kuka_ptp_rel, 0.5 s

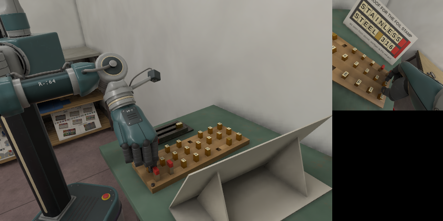R joints 90 59 -90 104 52 -91 91, 579 -299 35, 1 0 -100, 70 -71 0, 7, tips 15 31 124, 15 62 126, 6 44 74, -10 40 66, -21 39 60. Torso joints 550. Camera 738 -672 353, -24 87 -43, 97 23 -9

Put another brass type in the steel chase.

PTP_REL {A1 -0.01, A2 0.01, A3 0.07, A4 -0.47, A5 0.01, A6 0.25, A7 -0.42}
GRIP(0.0)
SET_thumb({thumb_x 0.1, thumb_y 8.9, thumb_z -1.6})
SET_index({index_x 2.1, index_y -10.2, index_z -1.4})
